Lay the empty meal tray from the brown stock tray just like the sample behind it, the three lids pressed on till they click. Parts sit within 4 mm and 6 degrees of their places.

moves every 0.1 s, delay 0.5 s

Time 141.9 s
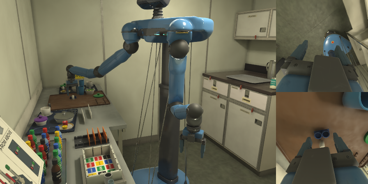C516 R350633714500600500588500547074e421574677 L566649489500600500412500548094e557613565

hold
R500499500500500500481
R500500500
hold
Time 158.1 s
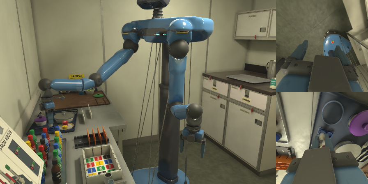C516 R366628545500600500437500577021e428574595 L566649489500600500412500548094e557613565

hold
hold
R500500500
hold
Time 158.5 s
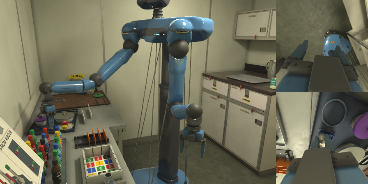C516 R366634545500600500437500577021e429575595 L566649489500600500412500548094e557613565

hold
hold
hold
R500490500
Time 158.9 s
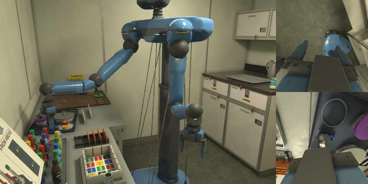C516 R366635545500600500437500577025e429575595 L566649489500600500412500548094e557613565

R499479502
R493467510500501500500
R484461520500503501504
R473472534499506502500
R465490545498507502500
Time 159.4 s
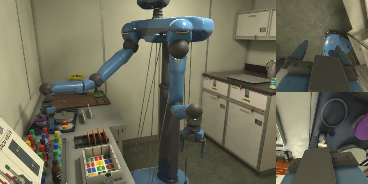C516 R366635545500600500437500577031e429575595 L566649489500600500412500548094e557613565

R463500552498508501500
R464502553499509502500
R467503554499509503500
R470503555499508503500
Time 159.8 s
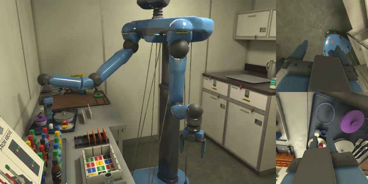C516 R363622549499600500438500579031e427574597 L566649489500600500412500548094e557613565

R472502557499508503500
R474502558499509503500
R476502559499509503500
R478502560499508502500
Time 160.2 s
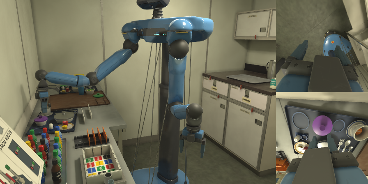C516 R346620574496600497450500587035e420575608 L566649489500600500412500548094e557613565

R481502560499508502500
R483502559500508503500
R487502554500508503500
R490502548500507503500
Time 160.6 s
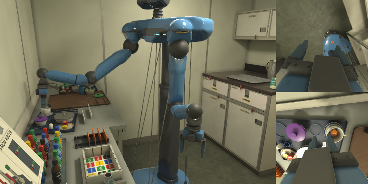C516 R334621599491600496462500592035e416576621 L566649489500600500412500548094e557613565

R493502540500505502500
R495501533500504501500
R496500525500504501500
R496500519500503501500
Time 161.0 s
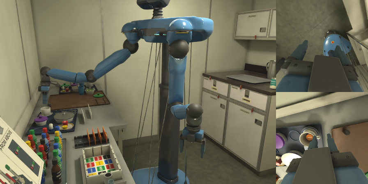C516 R326623625487599496473500596035e413575633 L566649489500600500412500548094e557613565

R497500514500502501500
R499500510
R500500505
R500500503
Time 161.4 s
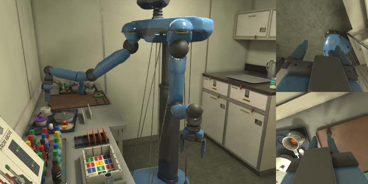C516 R323623642484599497481500598035e412574642 L566649489500600500412500548094e557613565

hold
R500499500
hold
hold
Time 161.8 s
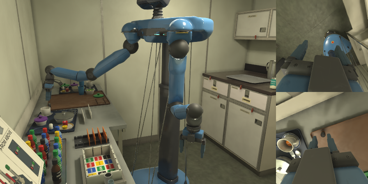C516 R322624648483599497483500599035e412574645 L566649489500600500412500548094e557613565

hold
R500506500
R500514499
R500521499
R500524500
R500520501
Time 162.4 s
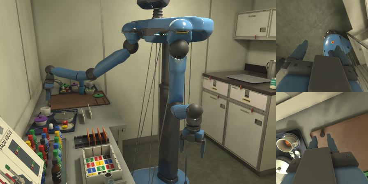C516 R322624648483599497483500599035e412574646 L566649489500600500412500548094e557613565

R500514500
R500507500
R500502500
hold
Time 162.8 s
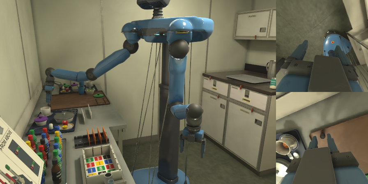C516 R322629648483599497483500599035e412574645 L566649489500600500412500548094e557613565

R501500500500501500483
hold
R500501500
hold
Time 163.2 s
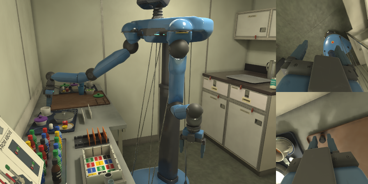C516 R322636648483599497483500599035e412574645 L566649489500600500412500548094e557613565

hold
hold
hold
hold
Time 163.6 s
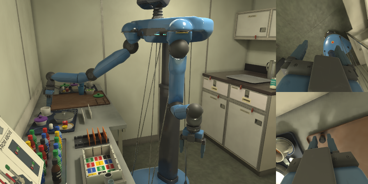C516 R322636648483599497484500599035e412574645 L566649489500600500412500548094e557613565

R501491499500499500496
R504483495500497500500
R516482481500490500500
R528486467500482500500
R535489456500477500500
R537492451500475500500
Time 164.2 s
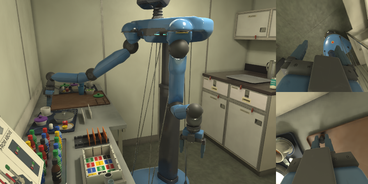C516 R322636648483599497484500599021e412574645 L566649489500600500412500548094e557613565

R536494448500474500500
R533494447500473499500
R531494445500473499500
R529494444500473499500
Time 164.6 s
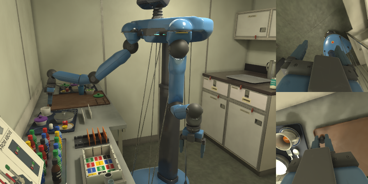C516 R328629640483598495469500595021e418582642 L566649489500600500412500548094e557613565

R527494443500473499500
R525492443499473500500
R522492442499473500500
R519493442500474500500
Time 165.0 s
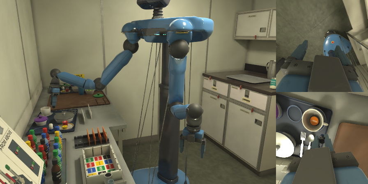C516 R342626621485598490440499580021e428591634 L566649489500600500412500548094e557613565

R516494442500475500500
R514494445499476500500
R511494451499479500500
R508496459500482500500
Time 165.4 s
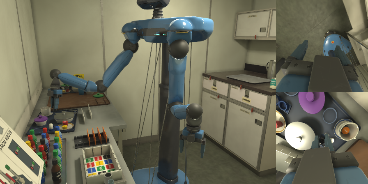C516 R355623593492599485411500545021e432593624 L566649489500600500412500548094e557613565

R505501469500486500500
R503507479499491500500
R502509489499495500500
R501509495
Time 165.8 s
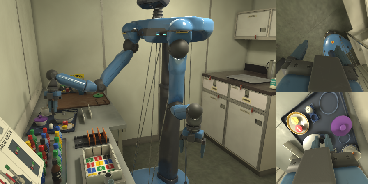C516 R362621568498599483400500507021e431588613 L566649489500600500412500548094e557613565

R500506498
R500503500500500500500
hold
hold
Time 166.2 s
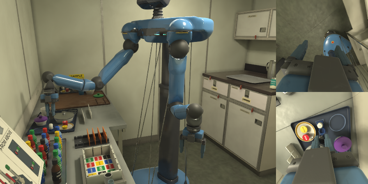C516 R365621553503598483401500486021e429582605 L566649489500600500412500548094e557613565

hold
hold
R500500501
hold
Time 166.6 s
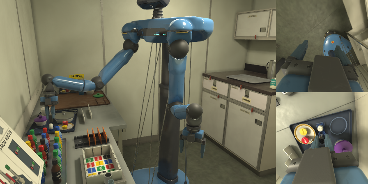C516 R365624552503598482401500484021e429582605 L566649489500600500412500548094e557613565

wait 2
R501506500
R501514501
R501519501
R500519500
R500516500
R500511500
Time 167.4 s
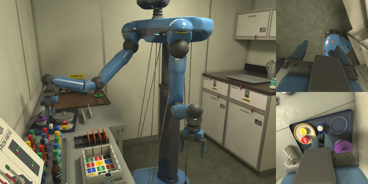C516 R365624552503598482401500484021e429582605 L566649489500600500412500548094e557613565

R500506500
R500502500500500500510
hold
R500500500
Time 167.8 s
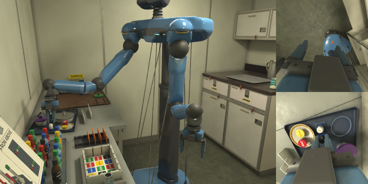C516 R365633552503598483401500484021e430584605 L566649489500600500412500548094e557613565

hold
hold
hold
hold
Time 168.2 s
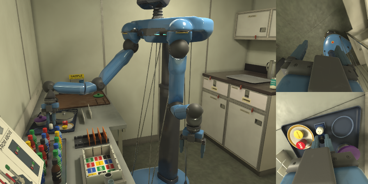C516 R365635552503598483401500484021e430584606 L566649489500600500412500548094e557613565

hold
R501490501
R500481504500501500509
R498474517500507500500
R496473534500514500500
R495483549499520500500
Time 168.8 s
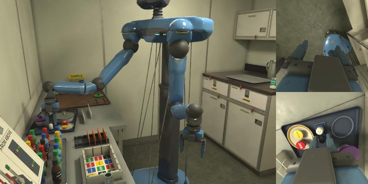C516 R365635552503598483401500484031e430584605 L566649489500600500412500548094e557613565

R494495559498523500500
R495501563499525500500
R496501564499525500500
R498501563499525500500
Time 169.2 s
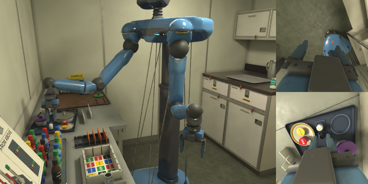C516 R365628555502598482401500488031e430585607 L566649489500600500412500548094e557613565

R500501562499526500500
R502501563499526500500
R503501564499526500500
R505501563500526501500
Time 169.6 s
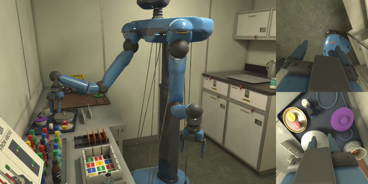C516 R363624579495598481402499522040e435594620 L566649489500600500412500548094e557613565

R507501563500526501500
R509501562499526501500
R510500562500526501500
R512500562500526501500
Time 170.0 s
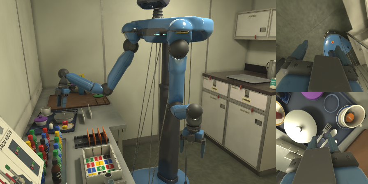C516 R363624607487598482418500557040e441600632 L566649489500600500412500548094e557613565

R515501562500526501500
R517501562500526501500
R518501561500526501500
R520501561501527501500
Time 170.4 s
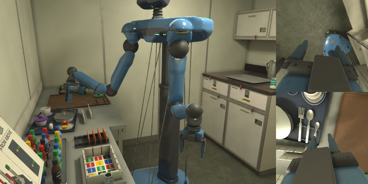C516 R366624635480597487447500585040e449605642 L566649489500600500412500548094e557613565

R522501560501526501500
R524500559501526501500
R526500558501526501500
R527501557501525501500
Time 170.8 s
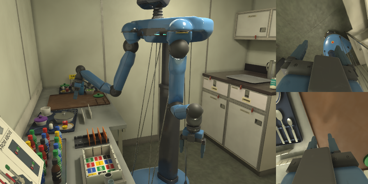C516 R373625662475597495484501599040e455607649 L566649489500600500412500548094e557613565

R528501555501524501500
R527500549501522501500
R524500542501519501500
R520500535501516500500
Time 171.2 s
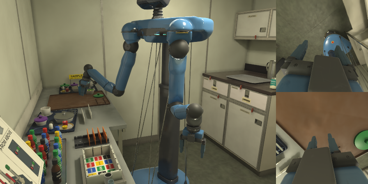C516 R381625685473596505519501598040e461608654 L566649489500600500412500548094e557613565

R517500529501513500500
R514500522501510500500
R510500517501508500500
R507500512501505500500
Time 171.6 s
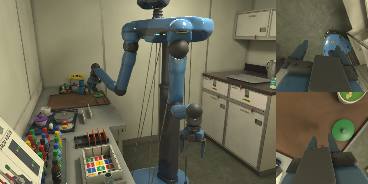C516 R395625712475596516557501582040e464608659 L566649489500600500412500548094e557613565

R505500508501503500500
R503500505500502500500
hold
R500499501500501500500
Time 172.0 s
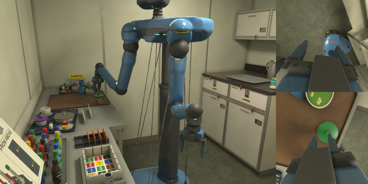C516 R403626725479595522573501568040e465608663 L566649489500600500412500548094e557613565

hold
hold
hold
hold
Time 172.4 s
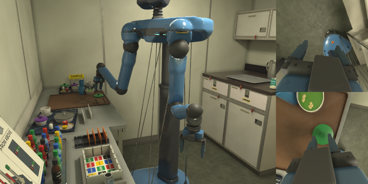C516 R405626729480595524577500564040e465608664 L566649489500600500412500548094e557613565

R500506499
R500513499
R500519499
R500521500
R500518500
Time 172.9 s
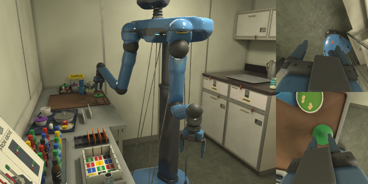C516 R405625729480595524577500563040e465607664 L566649489500600500412500548094e557613565

R500512500
R500507500
hold
hold
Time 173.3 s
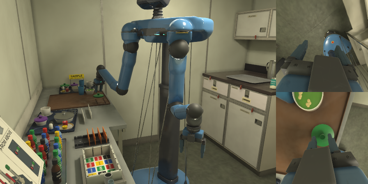C516 R405632729480595524577500563040e467608662 L566649489500600500412500548094e557613565

R500500500500500500470
hold
hold
R500500500
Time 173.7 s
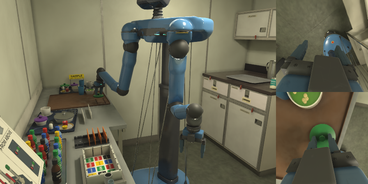C516 R405637729480595524577500563040e468609661 L566649489500600500412500548094e557613565

hold
hold
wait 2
R500492501
R498483504
